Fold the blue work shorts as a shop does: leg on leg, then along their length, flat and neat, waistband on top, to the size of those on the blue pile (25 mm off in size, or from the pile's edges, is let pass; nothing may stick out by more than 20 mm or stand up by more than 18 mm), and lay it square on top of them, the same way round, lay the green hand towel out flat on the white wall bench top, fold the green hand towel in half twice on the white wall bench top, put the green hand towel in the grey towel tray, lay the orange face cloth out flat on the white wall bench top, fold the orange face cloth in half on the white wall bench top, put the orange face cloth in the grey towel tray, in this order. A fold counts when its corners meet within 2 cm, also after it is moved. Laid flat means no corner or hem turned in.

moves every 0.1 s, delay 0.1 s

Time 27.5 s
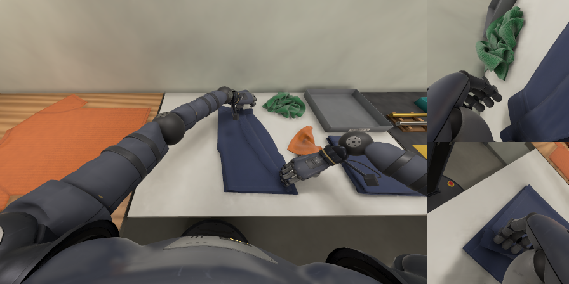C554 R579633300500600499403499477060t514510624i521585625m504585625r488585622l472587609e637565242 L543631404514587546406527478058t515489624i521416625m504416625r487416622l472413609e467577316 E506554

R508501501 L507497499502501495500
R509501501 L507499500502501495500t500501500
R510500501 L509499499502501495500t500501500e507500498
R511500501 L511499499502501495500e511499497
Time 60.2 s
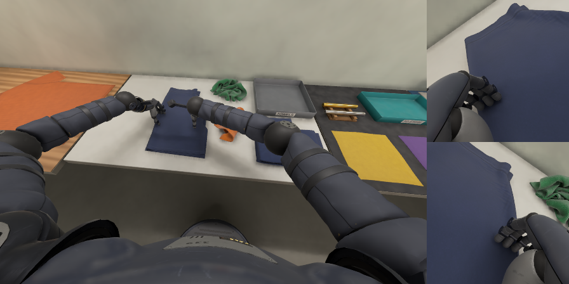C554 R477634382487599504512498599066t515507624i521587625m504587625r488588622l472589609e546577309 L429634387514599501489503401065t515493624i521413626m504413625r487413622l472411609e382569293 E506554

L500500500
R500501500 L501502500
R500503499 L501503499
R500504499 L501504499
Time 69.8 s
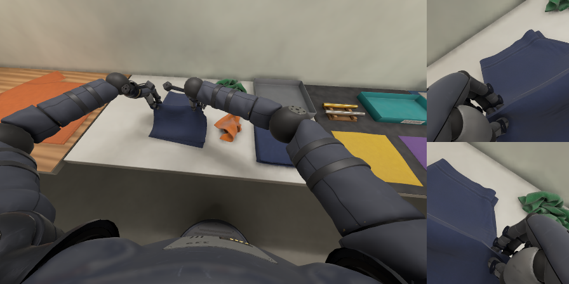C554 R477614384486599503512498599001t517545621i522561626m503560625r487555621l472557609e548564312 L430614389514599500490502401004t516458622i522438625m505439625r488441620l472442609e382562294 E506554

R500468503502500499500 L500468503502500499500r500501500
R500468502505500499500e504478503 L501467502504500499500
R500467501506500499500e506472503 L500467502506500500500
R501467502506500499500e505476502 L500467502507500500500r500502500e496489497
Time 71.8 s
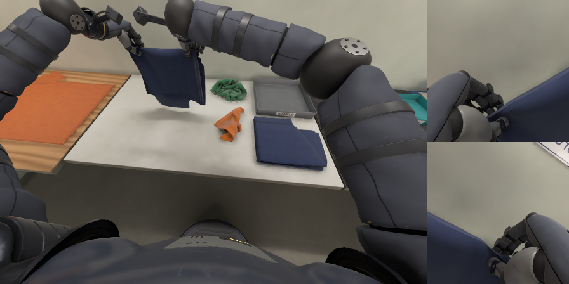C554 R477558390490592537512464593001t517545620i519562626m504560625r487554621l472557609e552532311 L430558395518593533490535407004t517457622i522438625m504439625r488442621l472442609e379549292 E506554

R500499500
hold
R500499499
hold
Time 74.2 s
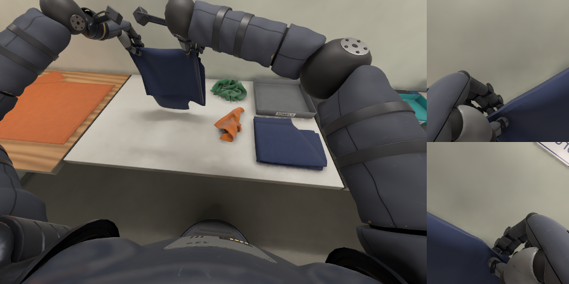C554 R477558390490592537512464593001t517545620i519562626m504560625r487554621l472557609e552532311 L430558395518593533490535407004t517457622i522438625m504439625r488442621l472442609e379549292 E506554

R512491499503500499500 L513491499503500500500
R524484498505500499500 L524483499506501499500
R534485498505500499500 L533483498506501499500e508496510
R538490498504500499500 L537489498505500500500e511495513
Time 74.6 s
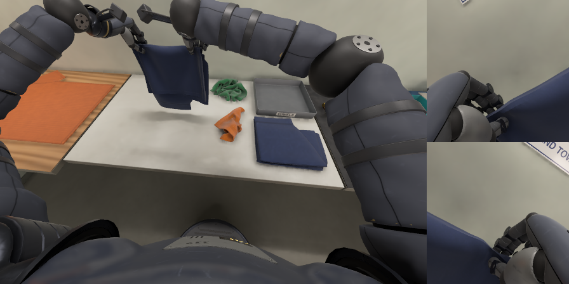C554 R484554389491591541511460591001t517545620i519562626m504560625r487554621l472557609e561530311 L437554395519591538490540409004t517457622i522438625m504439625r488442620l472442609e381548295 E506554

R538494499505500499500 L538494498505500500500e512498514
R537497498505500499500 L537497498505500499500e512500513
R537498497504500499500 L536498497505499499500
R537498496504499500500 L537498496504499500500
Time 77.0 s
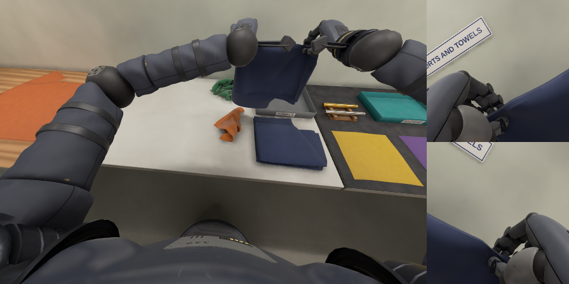C554 R581552382493575566508434575000t517546620i519562626m504560625r487554621l472557609e631543265 L534552387520574564494566425003t517457622i522438626m504439625r488442621l472442609e445549324 E506554

R537503495504500499500 L536503495505500500500e533501498
R536504495504500500500 L536504495505500499500e534501497
R536507495504500500500 L536507495504500499500e534494495
R535509496504500500500 L535510495504500499500e531491493
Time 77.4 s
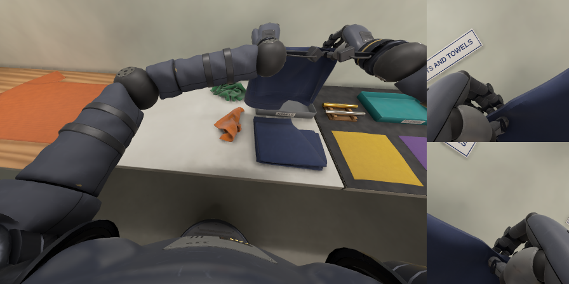C554 R597553380493571571507430571000t517546620i519562626m504560625r487554620l472557609e635546256 L550554385520570568494571429003t517457622i522438626m504439625r488442621l472442609e460549323 E506554

R532515496505500499500 L531515496505500500500
R527519496505500499500 L526519496505500500500
R515512498t502523488 L515512498
R504504499
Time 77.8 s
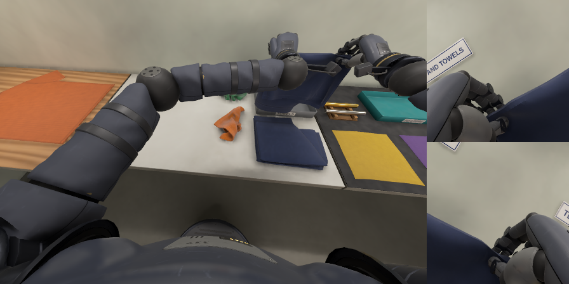C554 R610559379494566575506425566000t517546620i519562626m504560625r487554620l472557609e636550250 L562559384520566573494575434003t517457622i522438626m504439625r488442621l472442609e470549320 E506554

R498499499
hold
Rl501499500
Ri501478492
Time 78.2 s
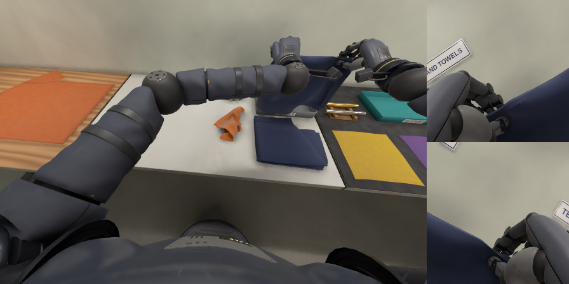C554 R610559379494566575506425566000t517546620i519562626m504560625r487554620l472557609e637550250 L563560384521565573494575434003t517457622i522438626m504439625r488442621l472442609e471549320 E506554

R500499500
R499499501
Rt502524487i499477491m501490496 L499499499
hold
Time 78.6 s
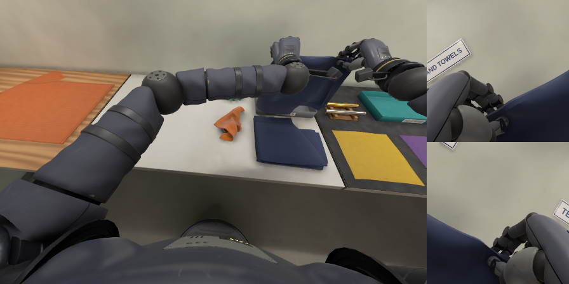C554 R610559379494566575506425566000t518546620i521562626m504560625r487554620l473556609e636550251 L563560384521566573494575434003t517457622i522438626m504439625r488442621l472442609e471550320 E506554

R500499499
Rl500499500
hold
hold
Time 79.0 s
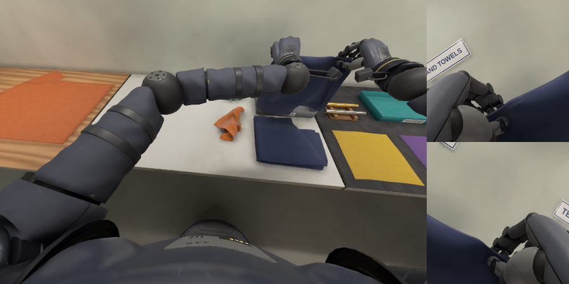C554 R610559379494566575506425566000t518546621i522562626m505560625r487554620l473556609e636550250 L563560384521566573494575434003t517457622i522438626m504439625r488442621l472442609e471550320 E506554

hold
hold
hold
hold
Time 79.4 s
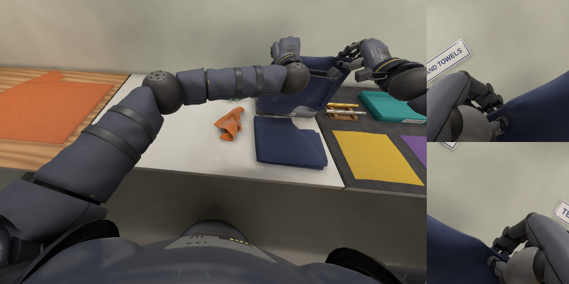C554 R610559379494566575506425566000t518546621i522562626m505560625r487554620l473555609e636550250 L563560384521566573494575434003t517457622i522438626m504439625r488442621l472442609e471550320 E506554

hold
hold
hold
hold
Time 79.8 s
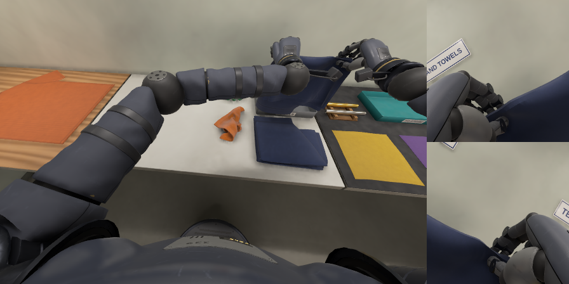C554 R610559379494566575506425566000t518546621i522562626m505560625r487554620l473555609e636550250 L563560384521566573494575434003t517457622i522438626m504439625r488442621l472442609e471550320 E506554

hold
R500507501501499500500 L499507502501500500500
R499516503502499500500 L499514503502500500500
R499519502 L499518501
R500517499501500500500 L500517498501500499500
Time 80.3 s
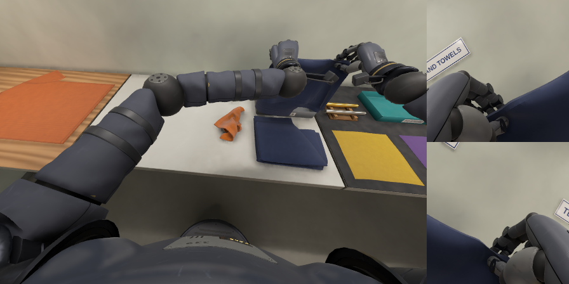C554 R610564380493565576506424565000t518546621i522562626m505560625r487554620l473555609e636553251 L563564384521564574494576435003t517457622i522438626m504439625r488442621l472442609e471553320 E506554

R499516493502500500500 L499517493502500499500
R498516489502500500500e501508490 L498517489e498508500
R498517486502500500500e502506487 L498517486502500500500
R499516485503500500500 L498517485503500500500e498515499
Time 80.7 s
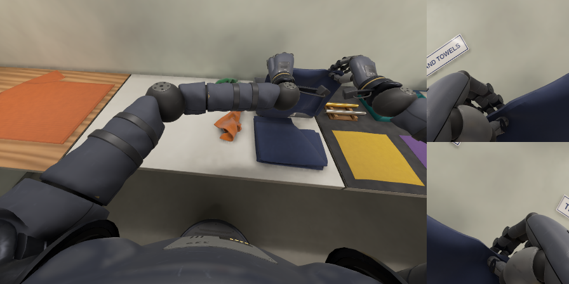C554 R610572377493563577506423563000t518546621i522562626m505560625r487554620l473555609e637558247 L562572381521563575495577437003t517457622i522438626m504439625r488442621l472442609e470558320 E506554

R498518485503500500500 L498518484e496522498
R499517485 L498516485502500500500e498521497
R498517485502500500500 L498517485503500500500e499522496
R498515486503500499500 L498516486e499523495
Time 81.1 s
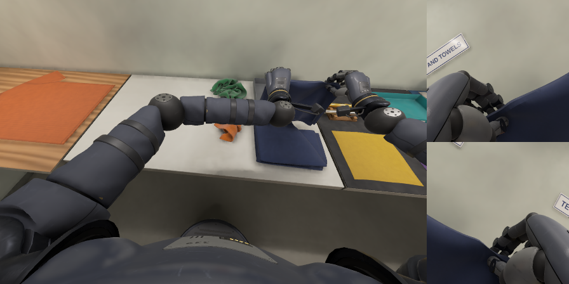C554 R609580370493560579506421561000t518546621i522562626m505560625r487554620l473555609e637561242 L562580375521560577495579439003t517456622i522438626m504439625r488442621l472442609e469567319 E506554

R499510491 L499510491501500499500
hold
hold
hold
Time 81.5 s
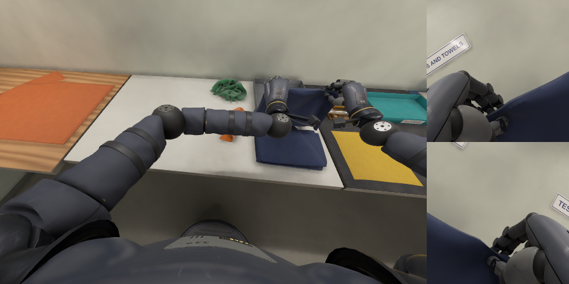C554 R609583367493559581505419559000t518546621i522562626m505560625r487554620l473555609e637561240 L561583372522559578495580441003t517456622i522438626m504439625r488442621l472442609e468571318 E506554

hold
R499499500
hold
hold
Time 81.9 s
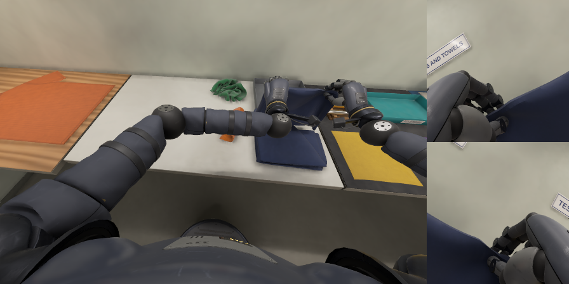C554 R609583368493559581505419559000t518546621i522562626m505560625r487554620l473555609e637561240 L561583372522559578495580441003t517456622i522438626m504439625r488442621l472442609e468571318 E506554

R499499499
hold
hold
hold
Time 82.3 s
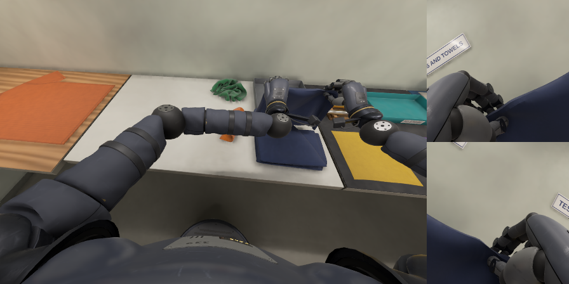C554 R609583367493559581505419559000t518546621i522562626m505560625r487554620l473555609e637561240 L561583372522559578495580441003t517456622i522438626m504439625r488442621l472442609e468571318 E506554

hold
hold
hold
hold
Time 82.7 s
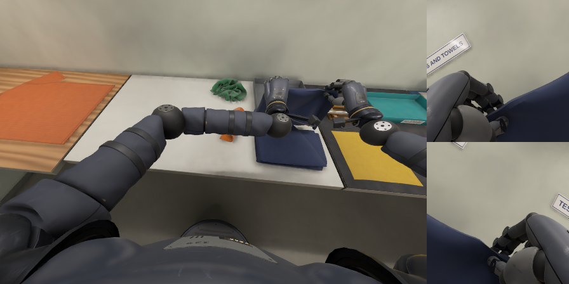C554 R609583367493559581505419559000t518546621i522562626m505560625r487554620l473555609e637561240 L561583372522559578495580441003t517456622i522438626m504439625r488442621l472442609e468571318 E506554

hold
hold
R499506491 L499505491
R497511482 L498511482
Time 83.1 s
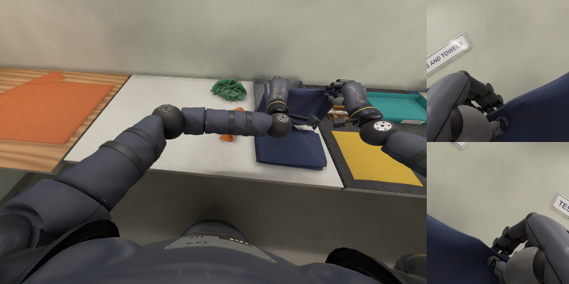C554 R609583367493559581505419559000t518546621i522562626m505560625r487554620l473555609e637561239 L561584372522559578495580441003t517456622i522438626m504439625r488442621l472442609e468572318 E506554

R497514475 L497515475
R497515472 L497515472e498523493
R496518470 L496518470e499526491
R496520470 L496520470e499527489
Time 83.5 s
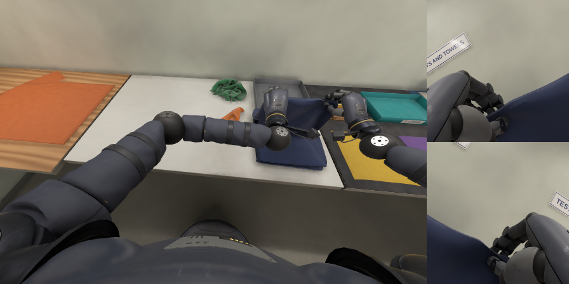C554 R607590356493559581505419559000t518546621i522562626m505560625r487554620l473555609e638557232 L560590361522559578495580441003t517456622i522438626m504439625r488442621l472442609e467580315 E506554

R497522470 L497522470e499532484
R497524470 L497525470e499537480
R497526471 L497526471e499534480
R497528472 L497527472e498534477
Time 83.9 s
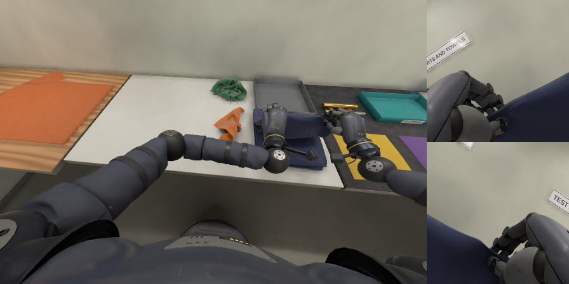C554 R606600343493559581505419559000t518546621i522562626m505560625r487554620l473555609e639553227 L559600348522559578495580441003t517456622i522438626m504439625r488442621l472442609e467594307 E506554

R498528474 L497528474e498535473
R497528475 L497529475e498531474
R497528476 L497529476e497528474
R497528478 L497528478e497524474
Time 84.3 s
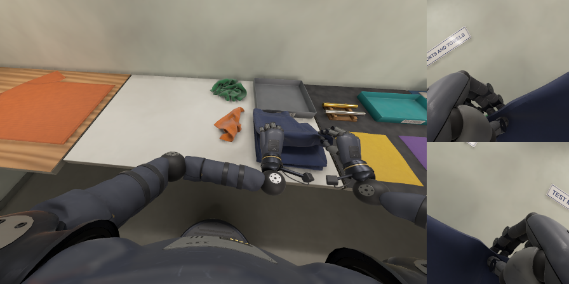C554 R605612332493559581505419559000t518546621i522562626m505560625r487554620l473555609e638554226 L558612337522559578495580441003t517456622i522438626m504439625r488442621l472442609e466608296 E506554

R498527480 L498527480e497523473
R499525482 L498525482e498519476
R498522486 L498521486e498513483
R498518489 L498517489e499510486
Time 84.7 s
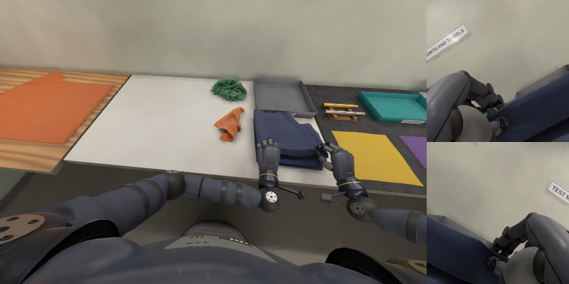C554 R604623324493559581505419559000t518546621i522562626m505560625r487554620l473555609e638558227 L557624328522559578495580441003t517456622i522438626m504439625r488442621l472442609e465616286 E506554

R499511494 L499510494e499507490
Rm500489495
hold
hold
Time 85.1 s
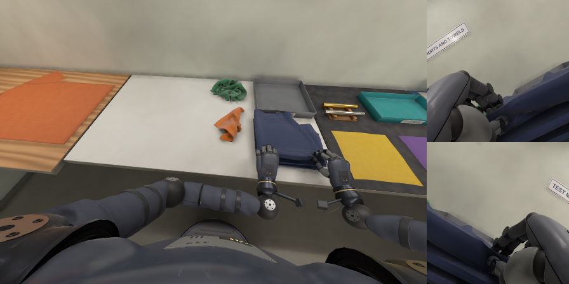C554 R604627322493558581505419559000t518546621i522562626m505560626r487554620l473555609e638559228 L557626326522558578495581441003t517456621i523437626m504438626r488441621l472442609e465618284 E506554

hold
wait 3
L499503502
R500499500499500501500 L499501502499499501500
R501496500497501501500 L499498502498499502500
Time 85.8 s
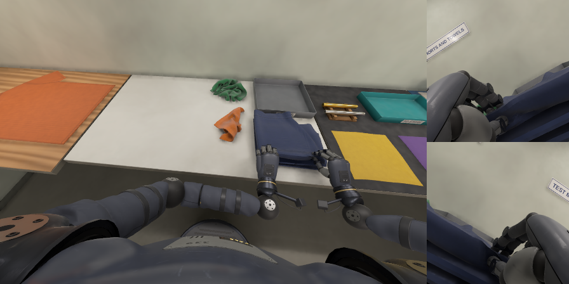C554 R604627322493559581505419559000t518546621i522562626m504560626r487554620l473555609e638559228 L557626326522558578495581441003t517456621i523437626m504438626r488441621l472442609e465618284 E506554

R501495499 L499497499497499502500
R501497495497500500500 L499498496497500501500
R501499492 L500499493498500500500
R501500492 L501500492
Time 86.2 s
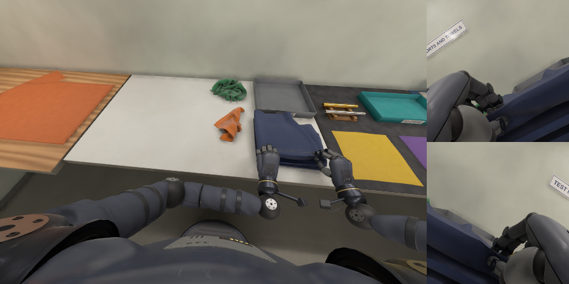C554 R604626320493562578506422562000t518546621i522562626m504560625r487554620l473555609e638555226 L557626325520562576494578438003t517456621i522437626m504438626r488441621l472442609e465618283 E506554

R500501493 L501501493
R500501495 L500502495
R500501497 L500501497
R500501498
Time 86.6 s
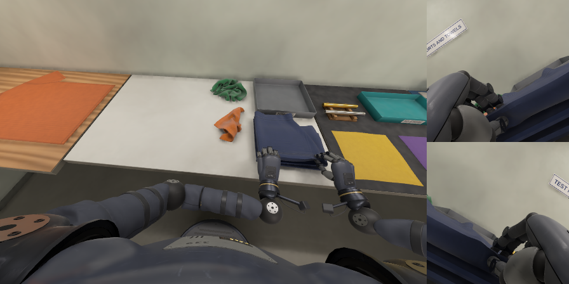C554 R605626318493562578506422562000t518546621i522562626m504560625r487554620l473555609e638555226 L557626322520562576494578438003t517456621i522437626m504438626r488441621l472442609e465619282 E506554

hold
hold
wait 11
R499499499t501523488i498478491m500490495r501498499 L500499499t502476487i498521492r500502499
R499498499t499512495i499485494m500494497r500502500l499503500 L500498498500500499500t501487494i498514495m500506497r499500500l500497500
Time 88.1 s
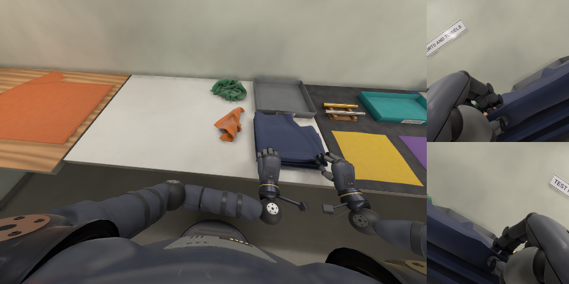C554 R605626317493562578506422562000t518546621i522562626m504560626r487554620l473555609e638555226 L557626322520562576494578438003t517456621i522437626m504438626r488441621l472442609e465619282 E506554

R500496499t497492502i500498498m500502499r500509501l500507500 L500496498t499506501i498503499m500499499r499495501l500492500
R500495499t497486503i501500499m500502500r500508501l499509500 L500496499t498513503i498499500m500498500
R500495499t497478503i500508499m500509499r500511500l500510500 L499496499499500500500t498520503i499493500m500492500r500489500l500491500
R499496498498501500500t498484502i500505500m500504500r500504500l500506500 L499496498498500500500t499514502i500496500m500496500r500496500l500496500
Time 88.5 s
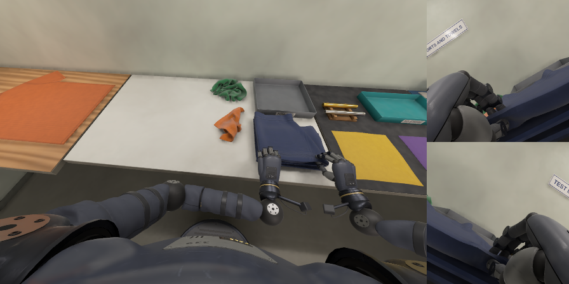C554 R604625317493562578506422562010t516537623i521561625m504562625r488562621l472563609e638553225 L557625322521562576495578438013t516465623i521437625m504437625r487437622l472435609e465619282 E506554

R499496496497501500500t499487501i500509500m500509500r500509500l501510500 L499496496497500501500t500513500i500492500m500493500r500493500l500492500
R499496494496500501500t500497500i500503500m500503500r500504500l500505500 L499497493496500501500t500502500i500498500m500499500r500499500l500496500
R499497490494500501500t501497500i500505500m500505500r500506500l500507500 L499497490494500500500t500503500i500495500m500496500r500495500l500494500e502499501
R498497488493500501500 L499496488493500500500e503497504
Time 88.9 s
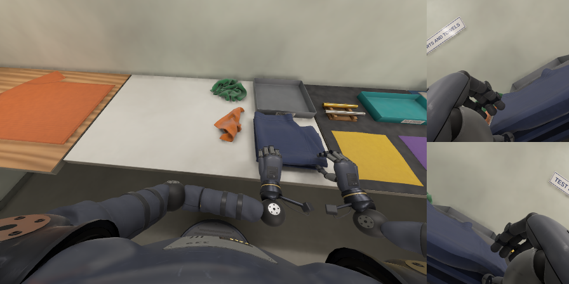C554 R604623315493566575507426566032t514523624i521570625m504570625r487570621l472572609e638549223 L557624319520566572494574433033t515478625i521430626m504430625r487430621l472428609e466619282 E506554

R498496487492500500500 L499494486492500501500t500501500i500498500e504495506
R498494487492499500500 L499494487492500501500e505493509
R499495491495500501500 L499496492e505490513
L499499497498500500500e504488515
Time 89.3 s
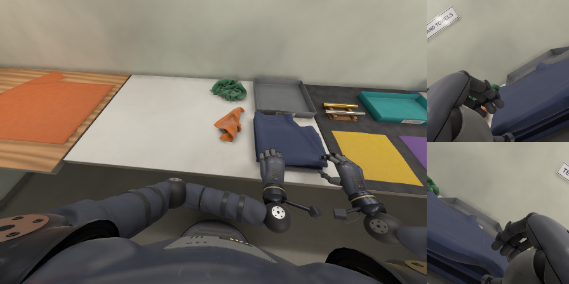C554 R604622309493574567507433574036t515521624i521572625m504572625r487573621l472575609e638541221 L556622314520574565494567426036t515479625i521428626m504428625r487427621l472425609e468616286 E506554

Rt500501500i500499500m500499500r500499500l500499500 L500500500t500499500i500501500r500501500l500501500e503488515
R500495498495500500500 L500494498495500501500e503495506
R500487494490500501500 L499487494490500501500m500501500
R499487494492499501500 L499488493491500501500e505497501
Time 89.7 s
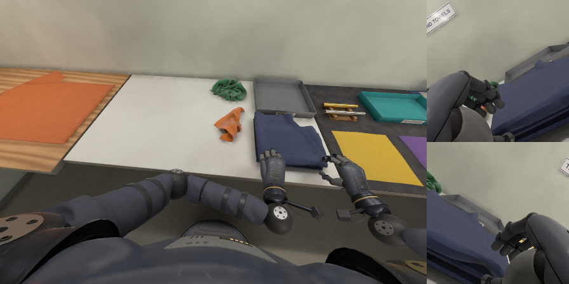C554 R603620308492578563508438578034t515522624i521571625m504571625r487572621l472574609e636535219 L556620312519577560493562422034t515478625i521429626m504428625r487428621l472426609e469613288 E506554

Le504490510
R500499501499500500500t500501500l500499500 Lt500499500i500501500r500501500l500501500e503487515
R501495503495500500500t500503499r500498500l500498500 L501494503495500501500t500496500i500502500r500502500l500502500
R501484504488500501500t500512497i500495499m500498499 L500484504488500501500t501491498i500505499m500502499
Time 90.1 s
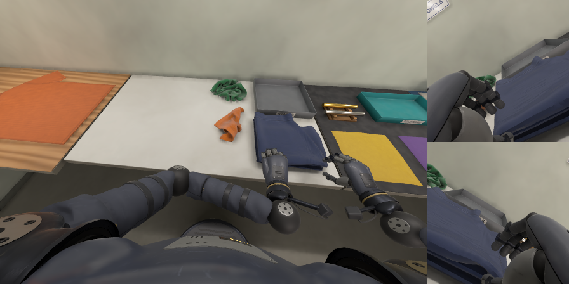C554 R603618307491581558508443582034t515522624i521571625m504571625r487572621l472574609e635531217 L556618311519581555493557418033t515477625i521429626m504429625r487428621l472427609e471609293 E506554

R499482502488500501500t500504499i500499500m500499500 L499483503488500501500t500495499i500503500m500501500
R497490500t501511498i500495499m500497500 L499491501494500500500t500501500i501500500m500501500
R499498500498500500500t500494502i500503501m500502501 Li500498501
Rt500503500i500498500m500499500 Li500498500
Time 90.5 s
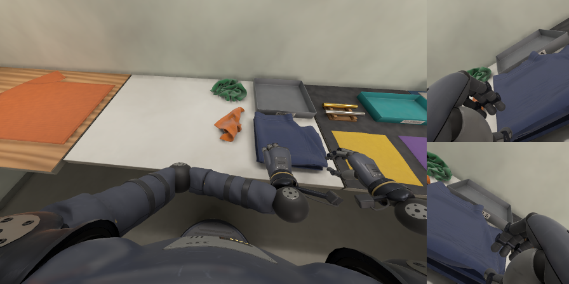C554 R603613307491588547509454588022t516532622i521568624m504569625r488570621l472572609e634525216 L556613312518588544492546412027t515473624i521432625m504430625r487430621l472428609e473608293 E506554

Rt499492502i500502501 L500500500
Rt499497501m500499500l500499500 L499499500500500500500t500499500i500502500l500501500
R504500510501500500500t500499500i500501500r500498500l500498500 L497495509498503501500t500498500i500502500r500502500l500502500
R512500527502501499500t501507499i500497500m500499500r500497500l500496500 L495488522495509503500t501491498i500506499m500502500r500504500l500504500e485486522
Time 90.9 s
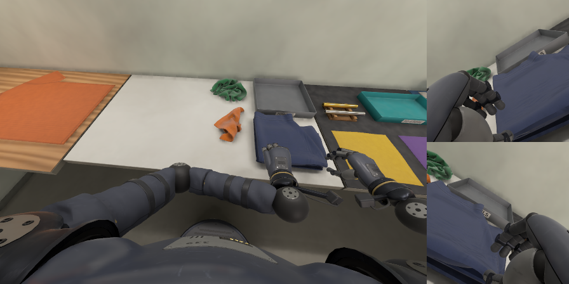C554 R604613308491588547509454588028t515526624i521569625m504569625r488570621l472572609e634526216 L556613312518588544492546411029t515475624i521431626m504430625r487430621l472428609e472608294 E506554

R514500540502501498500t500503500i500499500m500500501 L494485533493512504500t500498500i500502500m499500500e478474535
R511500544502501498500t501511498i500494499m500497500r500497500l500496500 L494487539492512503500t501490497i500506498m500503499r500504500l500503500e474467539
R505500544502501498500t499498501i500497500m500496500 L494492540493512503500t499501501i500501500m500504500r500502500e472464536
R498499542502500498500t500505498i500496499m500497499r500497500 L494495541494511503500t500495499i500503499m500502500r500502500l500502500e472466530
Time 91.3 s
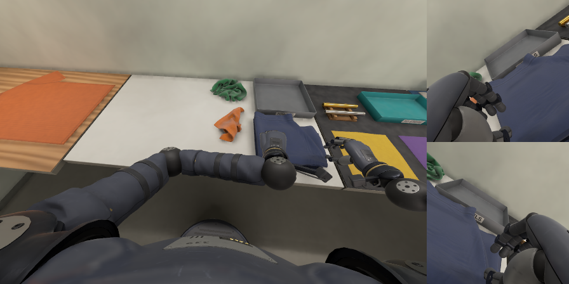C554 R609613324493587549509451587018t516534623i521565625m504568625r488566621l472568609e637538222 L554608326520593531475536410018t516467623i521437624m504432625r487434621l472432609e461595309 E506554

R495499536499498497500t501511497i500493499m500496499 L495497536495509503500t501489497i500506499m500503500e479476519
R496500528496496496500t500501500i500499500m500499500 L497499528498507504500t500501500i500499500m500500501
R497500522495495496500t500505499i500497500m500498500 L499501522500505504500t501492498i500504499m500504499
R496499520494494497500t499491503i500503501m500499501l501499500 L500501520500505504500t499508503i500497502m500502501r500501500
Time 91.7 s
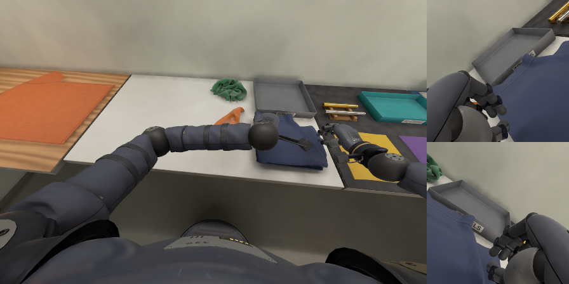C554 R607613339495589546503454589009t516539622i521561624m504564625r488564621l472567609e639552227 L552607340518595524462529413011t516463622i521439624m504435625r487436621l472434609e455587314 E506554

R494499524493493496500t499493502 L500503523500505504500t500502501i500500501m500501500
R492500528493492496500 L501504528500506505500t499508502i500497501m500500501
R491502531492492496500i500500501m500499500r500499500l500499500 L502505532500506505500t499502501i500499500m500501500l501501500
R491502535491491495500t500499500 L503506537500507506500t499503501e503485506
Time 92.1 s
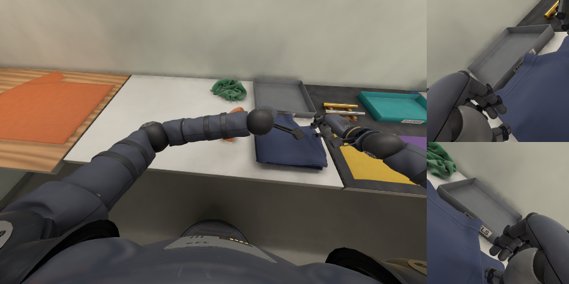C554 R605613350495593537492463593017t515532624i521563625m504563626r488564621l473566609e637566237 L552608351513597522452526416015t515467624i521438625m504436626r487437621l472434609e455583317 E506554

R489502539491490494500t500501500i500500499l500499500 L503508541500507506500t500501500r500501500l500502500e506484506
R488502541491490494500t500501500i500499500 L504510543500507506500i500501500m500501500l500501500e511485504
R488502542491491495500t500502500i500498500r500499500l500499500 L505511543500508506500t500499500i500499500r500501500l500501500e515479505
R488502541492491495500t500501500i500499500m500499500 L505511543500508506500t500494499i500502499m500502499e518470506
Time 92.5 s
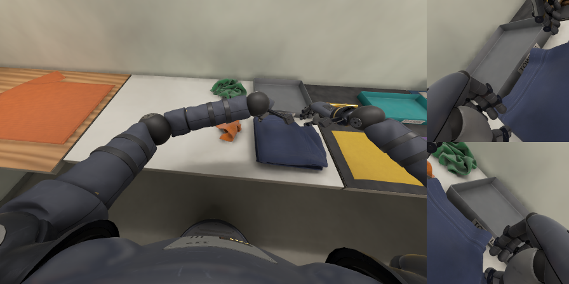C554 R600614366498597523477478595016t515532624i521562625m504562625r488563621l473565609e629576259 L554612368506598521442520421016t515469624i521438625m504438625r487437621l472436609e459576319 E506554

R490502536493492495500i500499500 L504510539500506505500t500501500i500499500m500501500e521470504
R494501521496495497500 L502505523t501495499i500503500m500502500e513482501
L501500507t500502501i500500501m500500501
Lt500496500i500501500m500501500
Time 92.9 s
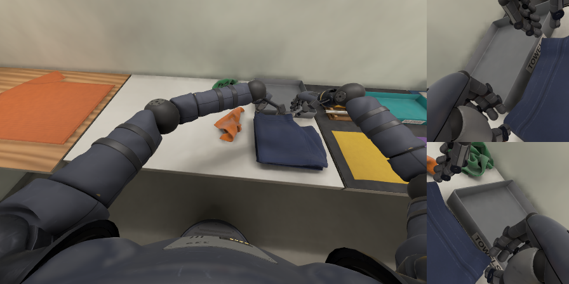C554 R597616378501599514467488593014t515533624i521561626m504562625r488562621l472564609e622577271 L555616381502598520435516426011t515466624i521439625m504439625r487438621l473436609e465567319 E506554

Lt500503501m500499500
R500500500
hold
R500501501 L499502501
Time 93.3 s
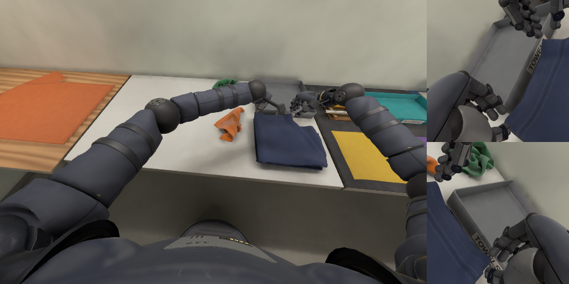C554 R597615378501599514467487593014t515533624i521561626m504561625r488562621l472564609e622577272 L555615381502598520435517426013t515467624i521439625m504439625r487438621l473436609e465567320 E506554

hold
R500500500 L500501500
hold
hold
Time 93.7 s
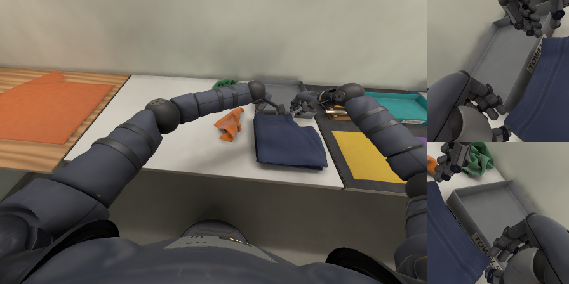C554 R597616378501599514467487593014t515533624i521561626m504561625r488562621l472564609e622577272 L555616382502598520435517426014t515468625i521439625m504439625r487438621l473436609e465568320 E506554

R500501500 L500501500
R500506501498500500500 L500506501497500500500
R500513502495500500500 L501512502494500501500
R500516503494500501500 L501515503492500501500
